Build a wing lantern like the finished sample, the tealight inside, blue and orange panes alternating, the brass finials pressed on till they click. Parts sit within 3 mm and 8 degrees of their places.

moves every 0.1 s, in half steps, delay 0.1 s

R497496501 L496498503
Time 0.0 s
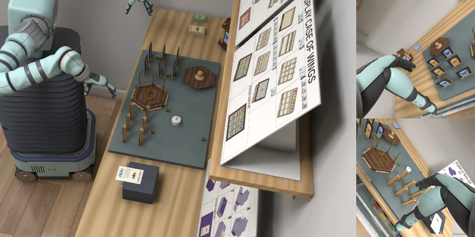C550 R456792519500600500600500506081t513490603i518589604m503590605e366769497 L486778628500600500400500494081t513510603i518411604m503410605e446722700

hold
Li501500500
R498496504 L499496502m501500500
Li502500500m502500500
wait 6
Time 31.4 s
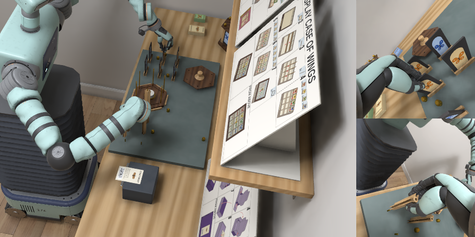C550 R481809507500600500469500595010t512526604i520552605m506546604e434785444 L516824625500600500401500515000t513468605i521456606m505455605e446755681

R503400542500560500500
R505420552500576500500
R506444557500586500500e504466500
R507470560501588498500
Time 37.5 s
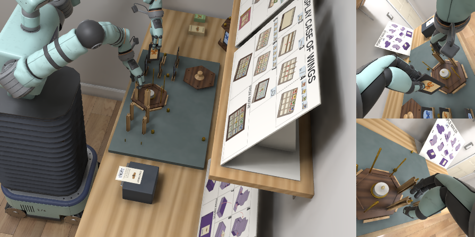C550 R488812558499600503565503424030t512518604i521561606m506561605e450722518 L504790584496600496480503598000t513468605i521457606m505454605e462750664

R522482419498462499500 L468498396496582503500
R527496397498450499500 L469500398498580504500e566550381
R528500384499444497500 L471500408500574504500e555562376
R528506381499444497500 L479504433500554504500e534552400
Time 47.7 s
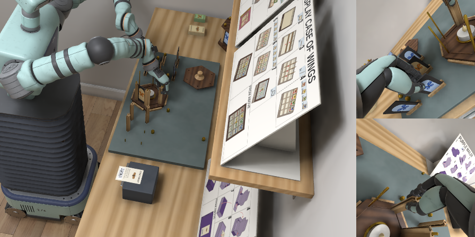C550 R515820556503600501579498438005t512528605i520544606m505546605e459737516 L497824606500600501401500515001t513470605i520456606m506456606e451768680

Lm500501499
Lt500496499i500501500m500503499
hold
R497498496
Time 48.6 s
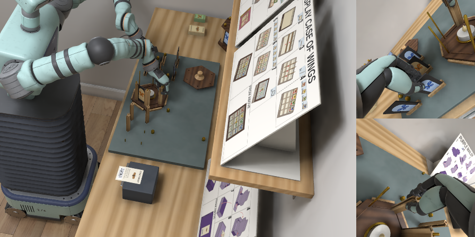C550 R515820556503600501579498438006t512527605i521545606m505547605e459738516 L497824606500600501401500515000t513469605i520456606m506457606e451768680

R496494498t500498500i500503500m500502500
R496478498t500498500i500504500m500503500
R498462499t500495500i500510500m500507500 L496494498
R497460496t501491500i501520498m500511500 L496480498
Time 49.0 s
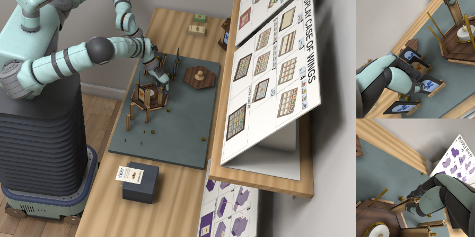C550 R515817556503600501579498438012t512524605i520546607m505550605e458736516 L497823606500600501401500515000t513469605i520456606m506457606e450768680

R495468493500498500500t501493499i500516498 L498458495500502500500
R487480477499488502500t501498500i500509499 L503428477498512499500t501496499i499502499m499503499
R476492451499474502500 L509402453498524499500
R458498415501454503500t500501500i500499501 L516392416496544500500
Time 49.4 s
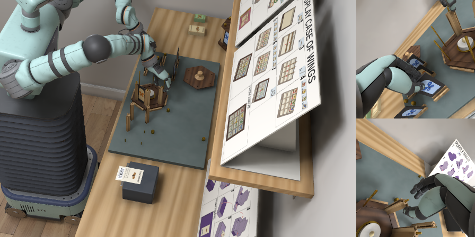C550 R512813551503600500584498446029t513518605i520561605m505559605e456731507 L498809601501600500403501524000t513469605i520456605m505457606e452761678

R442498394500440504500 L523392386494560499500
R447504407498446504500i500499500 L526400372494568499500
R462508438498464504500 L526418372491570500500
R482508470499482502500 L528454377491570500500
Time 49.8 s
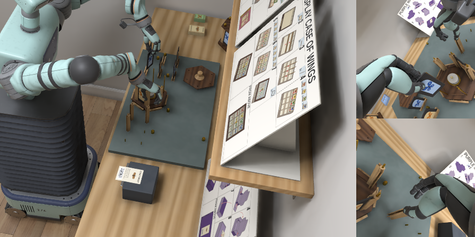C550 R502814532500600500598500481028t513519604i520559605m505559605e450730480 L503788574499600495426502567000t513469605i520456605m505457606e465759663

R495504493 L526492385491566500500
R499500502499500502500 L520518409493552501500
L512532438495536502500
L503524468496518500500
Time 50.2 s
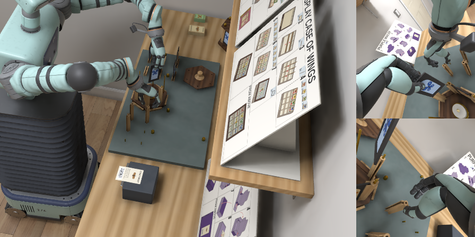C550 R502815531500600500599500484028t513519604i520559605m505559605e450730478 L508791554494600492458505591000t513469605i520456605m505457606e475767645

L498510490
hold
R497498501 L498500504
hold
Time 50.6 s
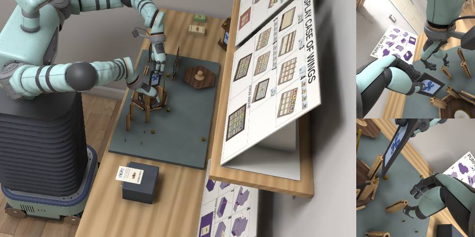C550 R501814531500600500599500483028t513519604i520559605m505559605e450730478 L508792553495599491460506591000t513469605i520456605m505457606e475768644

hold
hold
hold
hold
R496496503e501496507 L496496503
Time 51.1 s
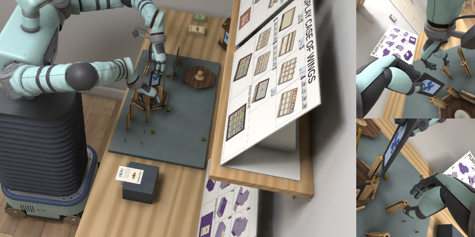C550 R502815531500600500599500483028t513519604i520559605m505559605e450730478 L508792553495599491460506591000t513469605i520456605m505457606e475769644

hold
L497498501
hold
hold
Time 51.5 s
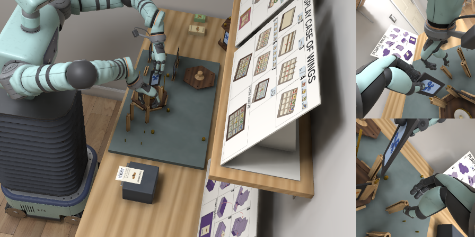C550 R501815532500600500599500483028t513519604i520559605m505559605e450729479 L508792553495599491460506591000t513469605i520456605m505457606e475769644

L501496498503512499500
L502498496504520500500
L502502496502518501500
L500508500500512500500
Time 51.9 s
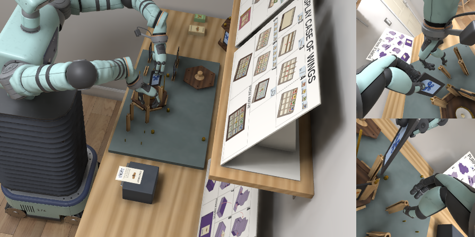C550 R501815532500600500599500483028t513519604i520559605m505559605e450729479 L509793553494600493470505595000t513469605i520456605m505457606e476769642

L497512501
L496514500
L500516500
L504516502
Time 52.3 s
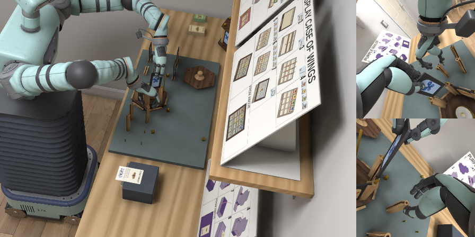C550 R501815532500600500599500483028t513519604i520559605m505559605e450729479 L509796553494600493472505596000t513469605i520456605m505457606e476772642

L502510501
hold
L497498501
hold
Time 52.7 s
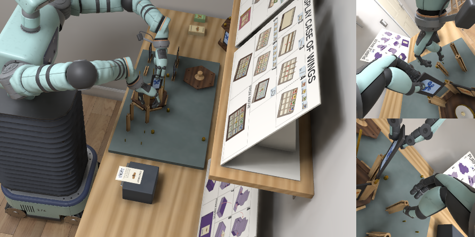C550 R501815532500600500599500483028t513519604i520559605m505559605e450729479 L510798553493600493472505596000t513469605i520456605m505457606e475773642

R498498499t500502500i500498500m500497500 L496498500501500498500
R497508501t500505500i500495500m500495500 L490510497505500491500
R497518501m500495500 L484524496507500483500
R497528501t500504500i500495500m500495500 L486542497505500487500
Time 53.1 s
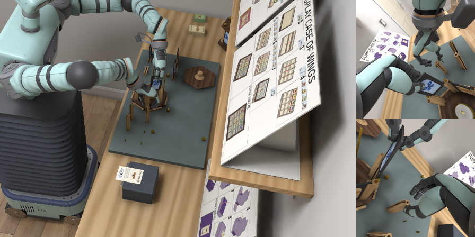C550 R501816532500600500599500483022t513522604i520556605m505556605e450730479 L509800553498600496472504596000t513469605i520456605m505457606e475773642

R497532501t500504500i500495500m500495500 L492556498503500495500
R497528501t500504500i500495500m500495500 L496562500
R498518499t500504500i500495500m500495500 L497558501
R498506499t500504500i500495500m500495500 L499542502
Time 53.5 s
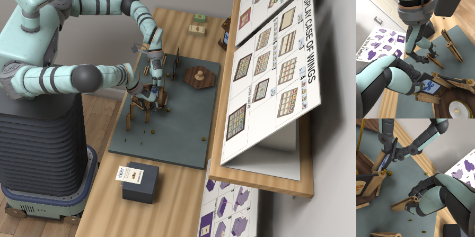C550 R501823532499600500599501483010t513527604i520550605m505549605e453735480 L508815553502600497472503596000t513469605i520456605m505457606e474782644

Rt500504500i500495500m500495500 L497526501
Rt500504500i500494500m500495500 L496514500t499496499m500501499
Rt500502499i500498499m500499499 L498506499
Rt500503499i499499499
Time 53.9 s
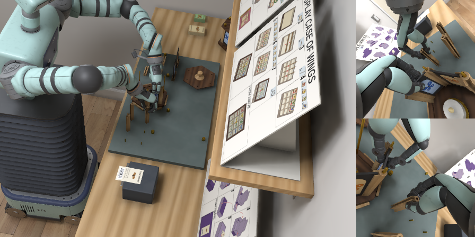C550 R501823532500600500599500483005t513528605i521546606m505545606e454735480 L508819553503600497472503596000t512469605i520456605m505457606e474784644

hold
hold
hold
L497498501t500498500i500501500m500501500
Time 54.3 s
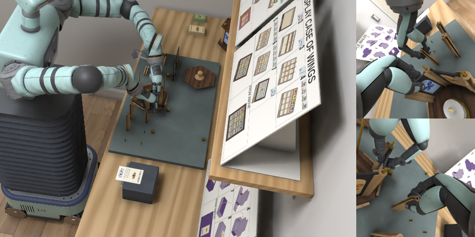C550 R501824532500600500599500483005t513529605i520547606m505546605e454735480 L508819553502600497472503596000t512469605i520456605m505456606e474784644

L497500501t501500500i500501500m500501500
Lt500501500i500499500m500499500
R497494501 L498494499t500502500i500498500m500498500
R497480501 L498478499t500502500i500497500m500497500
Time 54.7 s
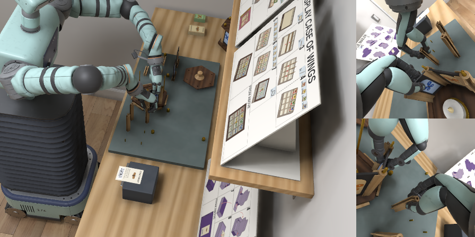C550 R501823532500600500599501483005t513529605i520547606m505546605e453735480 L508819553502600497472503596002t512470605i520455606m505455606e474784644

R498458504 L496460503500498500500t500503500i500497500m500497500
R502428517501494498500 L498442521500486500500t500508500i500490500m500490500
R511406535501488498500 L501436546500472500500t500506500
R522396561500480500500 L504456579500452500500
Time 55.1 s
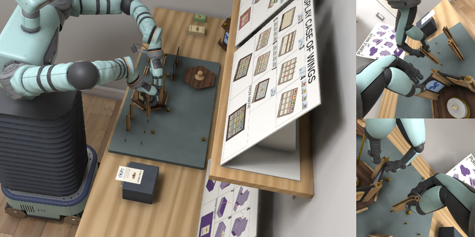C550 R503809535500600501599500488005t513529605i520547606m505546605e449728480 L508809557503600498462503592017t512476605i520447606m506447606e473777648

R531398584500472500500 L507480607501432503500t500501500
R534420594503468499500 L509494622501424503500
R537446594503468499500 L509500622501422503500
R536472591503468499500e531526554 L510514620501422503500
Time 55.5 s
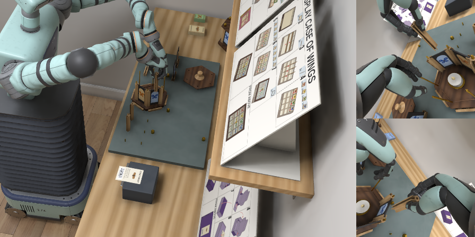C550 R510792555499600501599501510005t513529605i520547606m505546605e451726490 L510807583502600499419503559020t512477605i520444606m506445606e464769666

R535490585505468498500e533536553 L509530613503426504500
R527498566504476497500 L506538589501442503500
R516500542503484499500 L504536558501460503500
R506502519 L501522528502480501500
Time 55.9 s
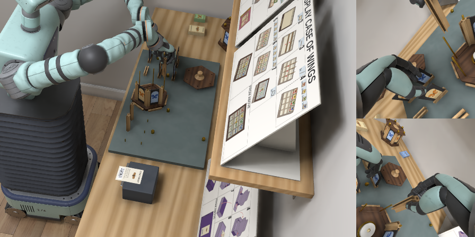C550 R517791570499600502596501529005t513529605i520547606m505546605e457732499 L512814603500600499402501518020t512477605i520444606m506445606e456768675

R501502503 L497508505
L496502498
R497498496501500498500
hold
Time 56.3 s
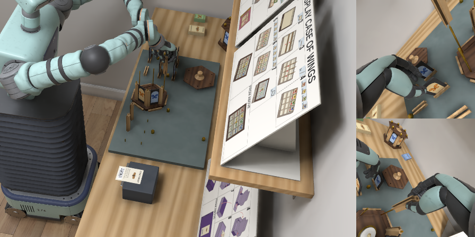C550 R517792571499600503596500529005t513529605i520547606m505546605e457733500 L512816604500600499401501516020t512477605i520444606m506445606e456769675

hold
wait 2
L497496496
R497496496 L498496495
hold
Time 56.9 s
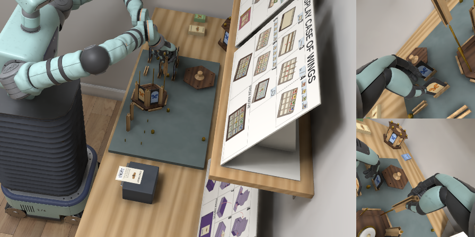C550 R517792571499600503596500529005t513529605i520547606m505546605e457733499 L512816603500600499401500516020t512477605i520444606m506445606e456769675

hold
R496498498
hold
R496500498
R494502499501500503500
R494506499500500504500
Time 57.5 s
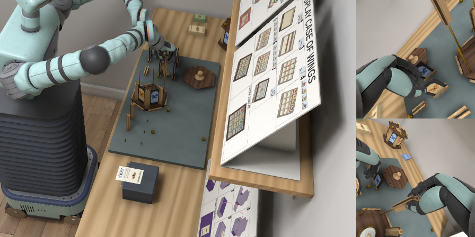C550 R517792571499600503596500529005t513529605i520547606m505546605e457733499 L512816603500600499401500516020t512477605i520444606m506445606e456769675

R496506498
R496504498
R496506498
hold
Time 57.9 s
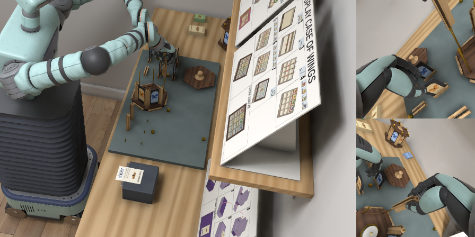C550 R517794571497600503596502529005t513529605i520547606m505546605e457734499 L512816603500600499401500516020t512477605i520444606m506445606e456769675

hold
hold
R497514496 L498504499502498501500t500493500i500506500m500506500
R497536496 L498514499
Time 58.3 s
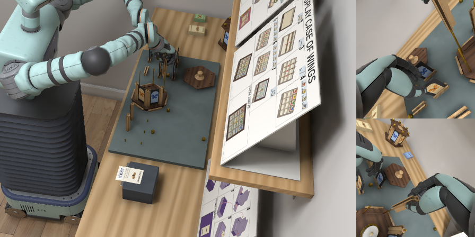C550 R517795571497600503596502529005t513529605i520547606m505546605e458735499 L512816603500600500401500516020t512477605i520445606m506445606e456769675

R498556499 L499524497t500493499i500507499m500507499
R498570499 L499528497t500494499i500507499m500507499
R496576498500502500500 L498522499t500495500i500506500m500506500
R496570498 L498514499m500505500
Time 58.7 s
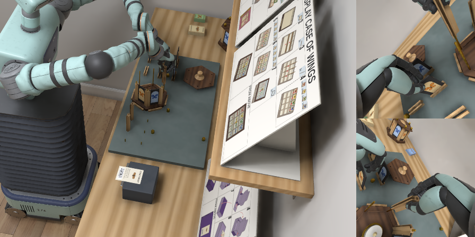C550 R517809571497600503596502529005t513529605i520547606m505546605e461742501 L513822603500600500401500515003t512469604i520453605m506454605e457772674

R496550498e511528510 L496506498t500499500i500504500m500501500
R497534496e507520508 Lt501498499i499501499m500501499
R497518496 Li499500499
R496506498 Lt501495499i500501500m500504499
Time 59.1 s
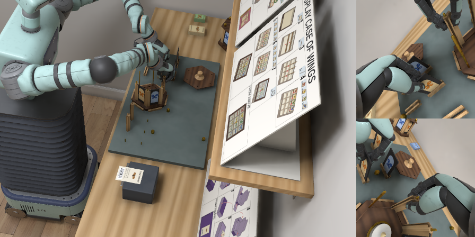C550 R517820571497600503596502529005t513529605i520548606m505546605e463746502 L513824603500600500401500515001t513469605i520456605m506455606e457773674

R496502498 Li500502500m500503499
hold
hold
hold
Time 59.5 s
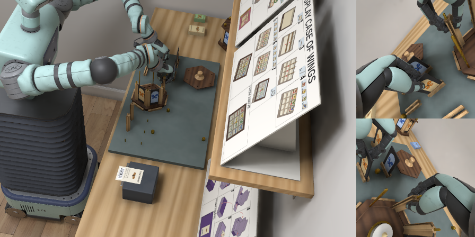C550 R517821571497600503596502528005t513529604i520548606m505546605e463746502 L512824603500600500401500515000t513468605i520456606m506456606e457773674

Rt501501499
R498500499t501500500i500500501
Rt500499500i500501500m500501500
R496494498t500498500i500502499m500502500
R496476498t500498500i500503499m500503500
R496458498t500497500i500504500m500504500 L498494499
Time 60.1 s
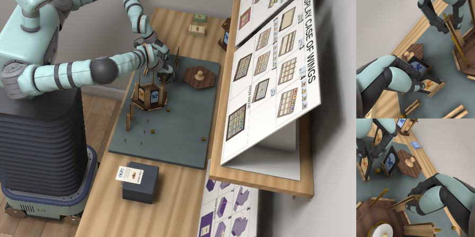C550 R517820571497600503596502529008t513527604i520549605m505548605e462745502 L513824603500600500401500515000t513468605i520456606m506456606e457773674

R494438495t500492500i500509500m500510500 L496478498
R486424484500504500500i500509500m500510500 L497458494
R463442458500514500500 L499430475498498499500
R439468430498524499500e466440457 L502406452496498498500
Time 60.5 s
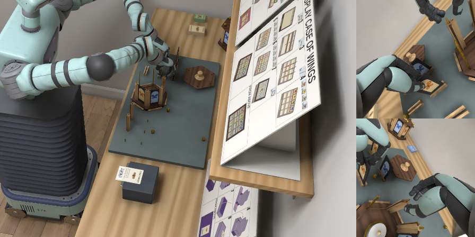C550 R515807569498600503597502526024t513520604i520558605m505557605e458736497 L513818603500600500401500515000t513468605i520456606m506456606e458769673

R423486409496532498500 L506396415495498497500
R414498397496536500500 L509398387493496496500
R412516396497536501500 L510414377493496496500
R416532400496534500500 L508436380491496495500
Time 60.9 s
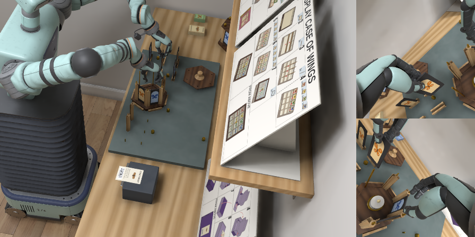C550 R498806549500600502600500502028t513519604i520560605m505559605e449724485 L515797583502600495401502513000t513468605i520456606m506456606e469760656

R434538423495528502500 L505468408494498495500
R453536451496518503500 L504496441496500495500
R476524476496510503500 L502506474
R491510495 L500504496
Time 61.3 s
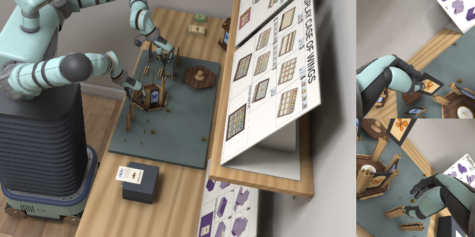C550 R486813535500600501599500486028t513519604i520560605m505559605e447724480 L516791565504600492401505511000t513468605i520456606m506456606e474758645

R497502501 L497500501498500499500
hold
hold
hold
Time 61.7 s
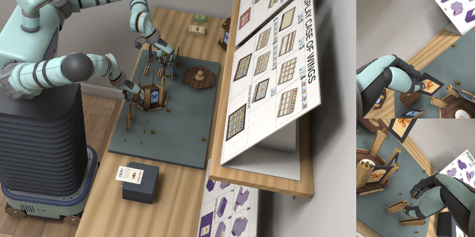C550 R486815534500600500599500484028t513519604i520560605m505559605e447724481 L516792564504600491401505511000t513468605i520456606m506456606e474759644

L497498501
hold
R498498504
hold
